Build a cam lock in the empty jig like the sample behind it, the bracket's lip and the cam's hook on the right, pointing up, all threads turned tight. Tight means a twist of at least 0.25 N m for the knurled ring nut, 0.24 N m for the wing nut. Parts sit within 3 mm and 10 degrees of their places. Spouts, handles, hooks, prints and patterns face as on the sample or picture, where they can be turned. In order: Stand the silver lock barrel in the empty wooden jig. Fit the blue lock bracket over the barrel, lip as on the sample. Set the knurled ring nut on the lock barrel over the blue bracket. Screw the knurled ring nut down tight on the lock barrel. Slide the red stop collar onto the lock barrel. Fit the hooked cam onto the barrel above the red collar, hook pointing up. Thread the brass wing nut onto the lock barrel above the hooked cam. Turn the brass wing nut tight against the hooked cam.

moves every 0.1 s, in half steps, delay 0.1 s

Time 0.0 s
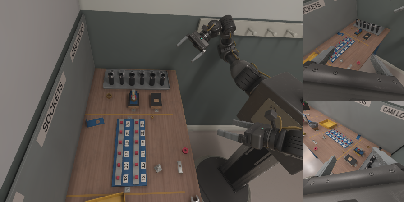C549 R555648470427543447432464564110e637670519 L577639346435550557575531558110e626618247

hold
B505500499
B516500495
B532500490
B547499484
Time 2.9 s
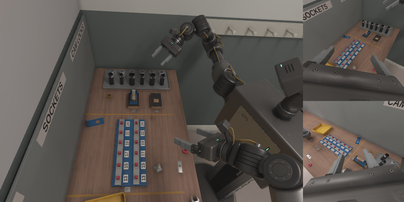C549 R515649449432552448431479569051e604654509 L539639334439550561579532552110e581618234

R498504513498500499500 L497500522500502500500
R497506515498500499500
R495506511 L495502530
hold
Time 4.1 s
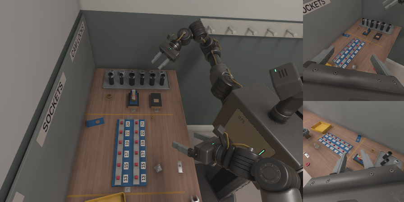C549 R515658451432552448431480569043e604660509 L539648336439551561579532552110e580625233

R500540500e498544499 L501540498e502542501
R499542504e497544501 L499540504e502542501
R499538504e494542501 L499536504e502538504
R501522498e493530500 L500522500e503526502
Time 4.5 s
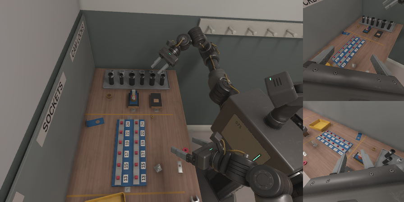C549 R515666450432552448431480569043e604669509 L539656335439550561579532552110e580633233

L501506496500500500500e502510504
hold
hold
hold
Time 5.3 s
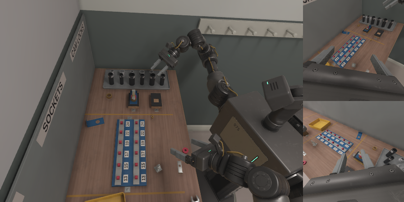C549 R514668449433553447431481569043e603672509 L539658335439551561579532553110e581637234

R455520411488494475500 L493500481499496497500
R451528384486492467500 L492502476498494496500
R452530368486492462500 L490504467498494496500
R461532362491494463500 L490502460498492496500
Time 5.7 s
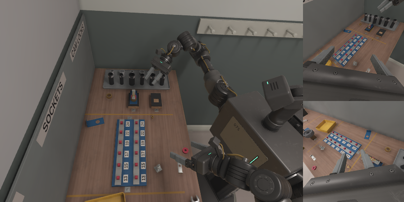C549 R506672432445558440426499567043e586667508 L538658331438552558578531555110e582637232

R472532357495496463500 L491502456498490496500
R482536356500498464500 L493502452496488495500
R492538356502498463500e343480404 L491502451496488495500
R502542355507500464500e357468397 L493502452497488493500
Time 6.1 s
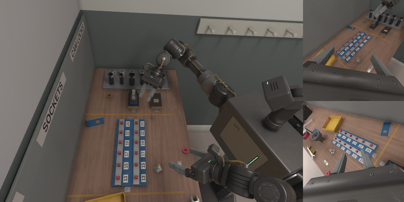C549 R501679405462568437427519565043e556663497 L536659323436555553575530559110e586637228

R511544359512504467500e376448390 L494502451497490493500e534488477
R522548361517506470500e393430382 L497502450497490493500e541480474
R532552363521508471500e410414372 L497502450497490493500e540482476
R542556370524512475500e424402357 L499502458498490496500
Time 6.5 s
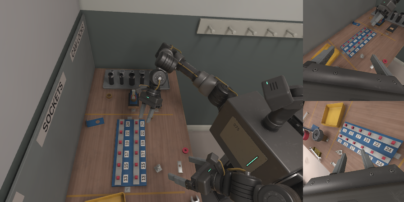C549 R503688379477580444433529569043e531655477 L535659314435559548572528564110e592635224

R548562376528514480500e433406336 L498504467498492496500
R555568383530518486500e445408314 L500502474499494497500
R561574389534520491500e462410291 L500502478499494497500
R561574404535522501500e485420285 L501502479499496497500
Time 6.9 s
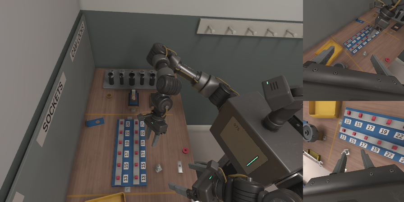C549 R512700356483591462444523580043e518637447 L534659307434561544569527567110e596634221

R557570420532522506500e509434289 L502502482499496497500
R546556444524518511500e518456330 L502500487
R532540466517514511500e519476376
R518524483509508508500e516488424 L499500497498498499500
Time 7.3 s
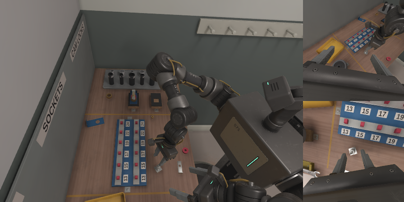C549 R522712341475595483455504589043e517624409 L534660304434562542568526568110e598634220

R510514492505506503500e514488457
L498500499
L501500498
hold
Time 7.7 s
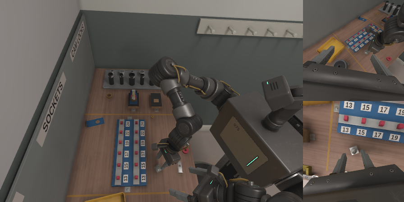C549 R524715340472595487458500591043e520622398 L534660304434562541568526569110e598634220

hold
hold
hold
R500502500 L500496500
Re499498494 L500492500e500492500
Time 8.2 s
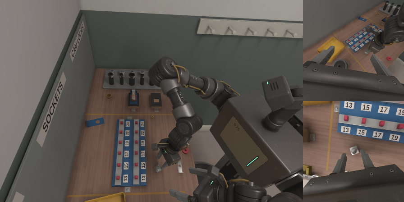C549 R524715340472595487458500591043e520622398 L534660303434562541568526569110e598634220

Re497494493 L500486500e500486500
Re494492491 L501482503e498482499
Re492494490 L502478501e498480499
Re490494489 L500474500e500474500
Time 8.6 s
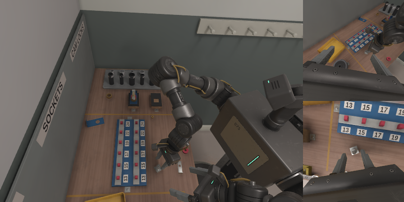C549 R524715340472595487458500591043e519621397 L534658303434562541568526569110e598632220

Re490494489 L500470500e500470500
Re490492486 L500466500e500466500
Re490492486 L502462501e500464500
Re488490485 L500460500e500460500
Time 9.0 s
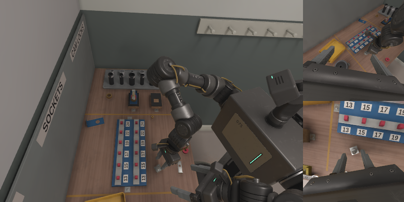C549 R524715340472595487458500591043e517620395 L534652303434562541568526569110e598626220

Re488492485 L500458500e500458500
R500500500e488490485 L500454500e500454500
Re488492485 L500452500e500452500
Re488492485 L500450500e500450500
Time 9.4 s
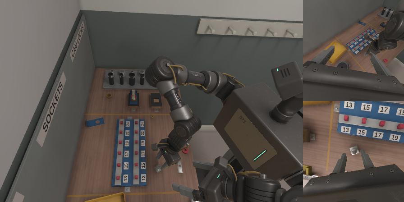C549 R524715340472595487458500591043e515618393 L534644303434562541568526569110e598618220

Re489492483 L500448500e500448500
Re491492485 L502448501e500448500
Re490492486 L502448501e500448500
Re492494487 L500448500e500448500
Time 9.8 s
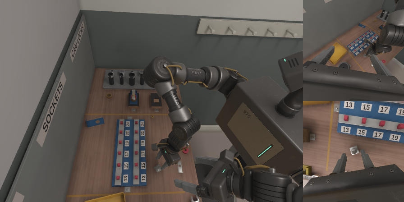C549 R524715340472595487458500591043e513616390 L534634303434562541568526569110e598608220

Re490494489 L500448500e500448500
Re493494488 L499448502e500448500
Re494494491 L500450500e500450500
Re494494491 L500452500e500452500
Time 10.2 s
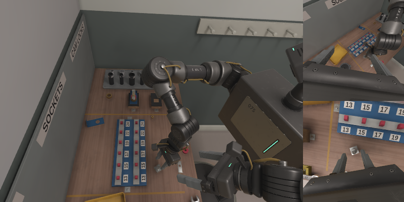C549 R524715340472595487458500591043e512615388 L534625303434562541568526569110e598599220

Re495494492 L500454500e500452500
Re497494493 L502456501e500454500
Re497496493 L502458501e500458500
Re498496496 L502460501e500462500
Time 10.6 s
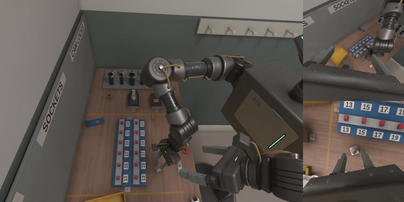C549 R524715340472595487458500591043e511614387 L534616303434562541568526569110e598590220

Re498494496 L500464500e500466500
R500498500e499496497 L500468500e500470500
Re499496497 L500474500e500474500
Re498498499 L500478500e500478500
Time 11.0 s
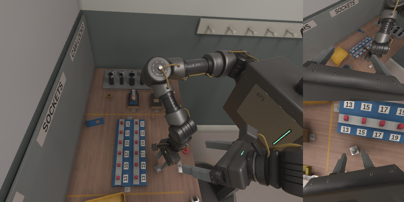C549 R524715340472595487458500591043e510613386 L534609303434562541568526569110e598583220

L500482500e500482500
L500486500e500486500
L500490500
R502498501
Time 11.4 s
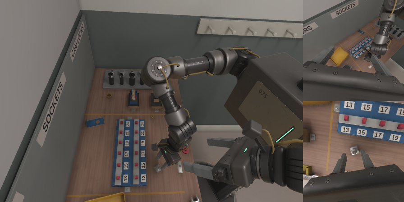C549 R524715340472595487458500591043e510612386 L534605303434562541568526569110e598579220

hold
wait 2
R500500500
R500510500
R499524502
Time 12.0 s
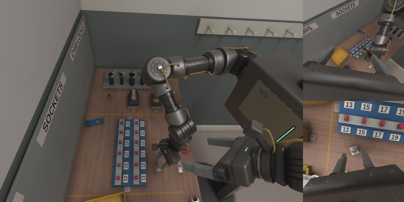C549 R524715340472595487458500591043e510612386 L534605303434562541568526569110e598579220

R497544501502498501500
R496556499
R495556497
R492544497
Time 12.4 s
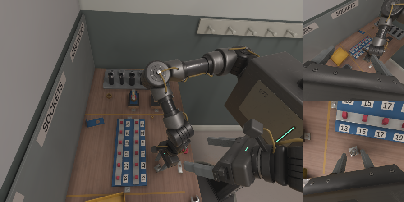C549 R523722340472595487457500590043e510618385 L534605303434562541568526569110e598579220

R493526496
R497516498
hold
hold
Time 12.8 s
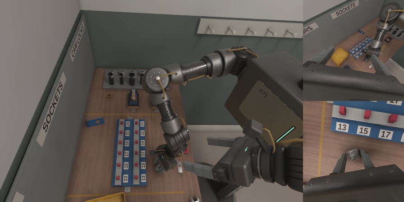C549 R522728339472595488457499590043e511624386 L534605303434562541568526569110e598579220

hold
R500500500500500500460
R500500500500500500460
R500500500500500500461
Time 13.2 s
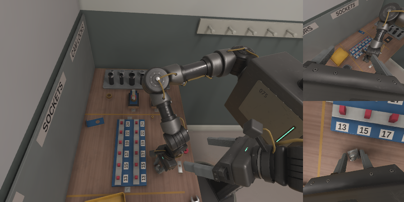C549 R522729339472595487457499590031e511624386 L534605303434562541568526569110e598579220

hold
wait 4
R499484504
R501468513500502500500
R501454539500506500500
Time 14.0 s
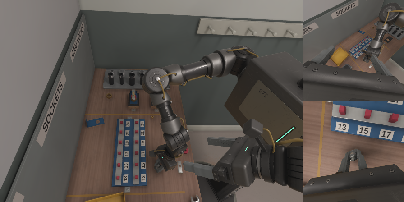C549 R522728339472595487457499590022e511624386 L534605303434562541568526569110e598579220

R500454569500510500500e484456547
R499464604500514500500
R498478628500516500500e479498613
R500488643501518498500
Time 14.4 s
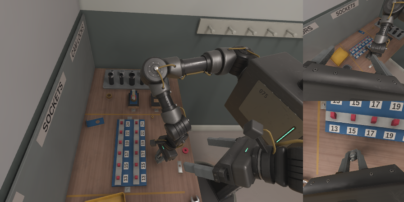C549 R522720350471595489462500593022e508617394 L534605303434562542568526569110e598579220

R500492646501520498500
R500490643501520498500
R500490639500520500500e515512656
R500488639500520500500e530512670
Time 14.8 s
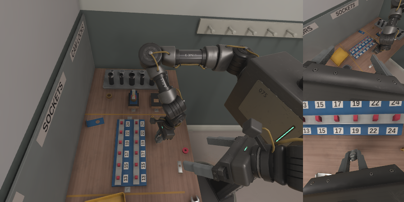C549 R522718377471595492474500597022e506618419 L534605304434562541568526569110e598579220

R501490641502520501500e545510673
R500490643500518500500e568500681
R501490641500518500500e594506688
R501490644500520500500
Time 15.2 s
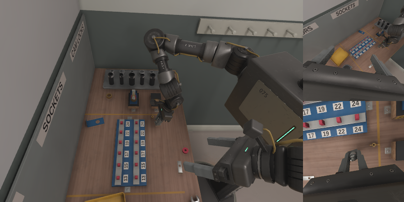C549 R522716403470595496486500599022e514620452 L534605303434562542568526569110e598579220

R500488643502520501500
R501496641502520501500
R500498631501518503500
R501504608501516503500
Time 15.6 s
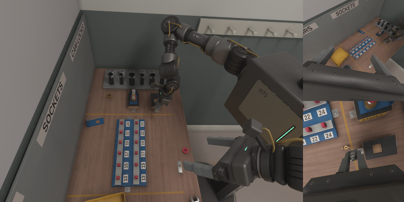C549 R522715430470595500499500600022e538620485 L534605304434562541568526569110e598579220

R500510584501512503500
R500514548
R497512522
R498508506
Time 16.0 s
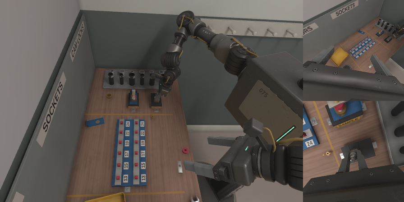C549 R522717447469595503507500600022e557619498 L535605304434562541568526569110e598579220

hold
hold
hold
R500506500
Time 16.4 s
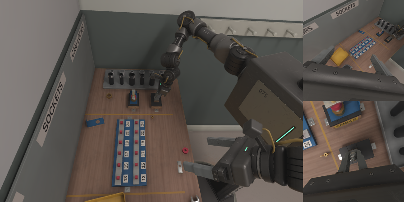C549 R522718448469595503507499600022e558619498 L534605303434562541568526569110e598579220

R500514500
R500518500501500498500
R500516500
R501514498 L500500500
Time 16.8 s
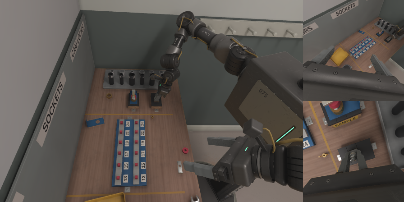C549 R522720448469595503507499600022e557619498 L534605304434562541568526569110e598579220

R503512499
hold
R500502500
R500500500498500499500
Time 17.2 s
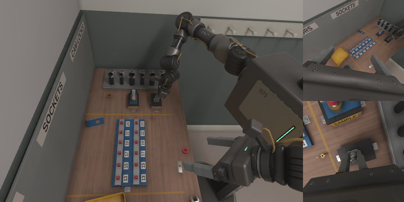C549 R522722448469595503507499600022e556620497 L534605304434562541568526569110e598579220

hold
hold
hold
R500500500500500500516
hold
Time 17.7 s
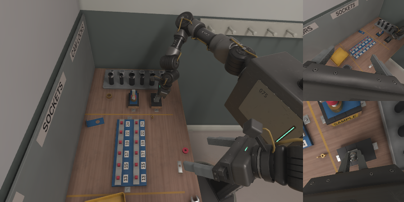C549 R522722448470595502507500600022e556620497 L534605304434562541568526569110e598579220

hold
hold
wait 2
R501484498
R501462498
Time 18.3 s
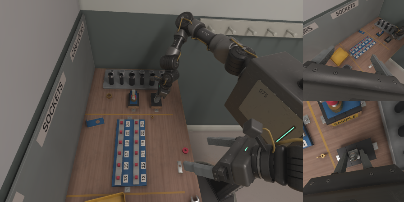C549 R522722448470595502507500600038e556620497 L534605304434562541568526569110e598579220

R498430499500502500500
R494412498499506502500
R474418488492522502500
R452442478484540502529
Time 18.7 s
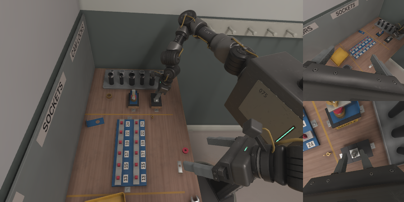C549 R521712447470595502508500600038e559618499 L534605304434562541568526569110e598579220

R420472462475566502500
R395490453467584502500
R380502443463596502500e410492444
R375506442460600503500e415496437
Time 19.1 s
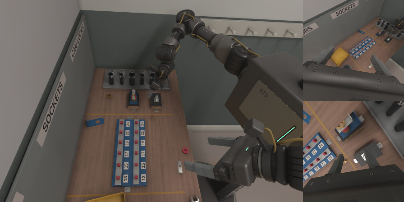C549 R509704442468595500543515589066e551617495 L535605304434562541568526569110e598579220

R375508439458602501500e417498436
R376512441456604502500e426504435
R376516441457602500500
R375524442455602499500
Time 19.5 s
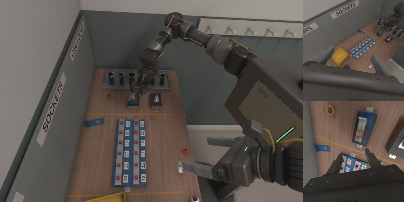C549 R485706430467594496587532538067e535616483 L534605303434562541568526569110e598579220

R374530441454602497500
R375530442454602497500
R376528441454602497500
R378528442453600495500
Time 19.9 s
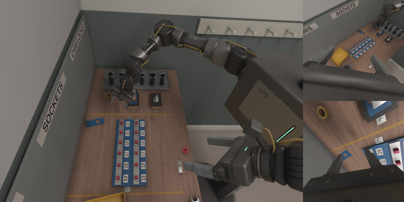C549 R461711420465593492589531467067e523621468 L534605304434562541568526569110e598579220

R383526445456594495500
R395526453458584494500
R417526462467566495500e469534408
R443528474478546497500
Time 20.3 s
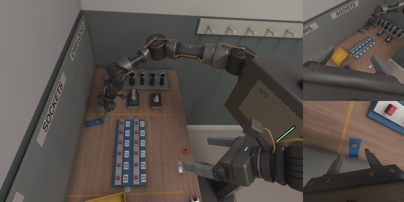C549 R439716409462592488553510416067e514630449 L534605304434562541568526569110e598579220

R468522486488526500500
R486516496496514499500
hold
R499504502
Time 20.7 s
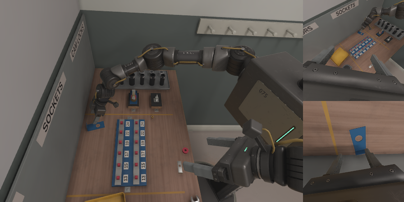C549 R431720405461591486533500405067e511634438 L534605303434562541568526569110e598579220

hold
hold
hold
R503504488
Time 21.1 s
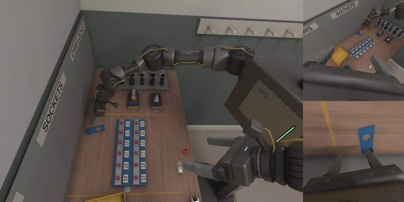C549 R431721405461591487532500405067e511634437 L534605304434562541568526569110e598579220

R506510473
R511522447500498500500
R511532436
R507540442
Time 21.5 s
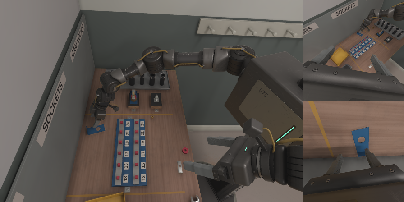C549 R432723399461591487533500405067e511636435 L534605304434562541568526569110e598579220

R498540463
R494530484
R494520494
hold
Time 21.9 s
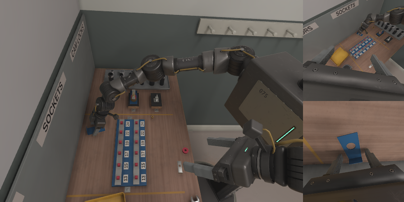C549 R432730392461591487533500406067e511641426 L534605303434562541568526569110e598579220

hold
hold
R500500500500500500460
R500500500500500500460
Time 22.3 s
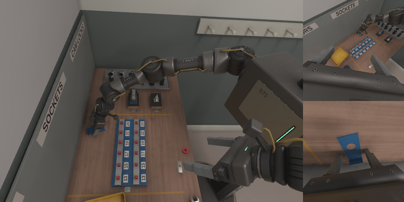C549 R432731392461591487533500406067e511642425 L534605304434562541568526569110e598579220

R500500500500500500460
R500500500500500500460
R500500500500500500490
R500500500500500500490
R501500498500500500490
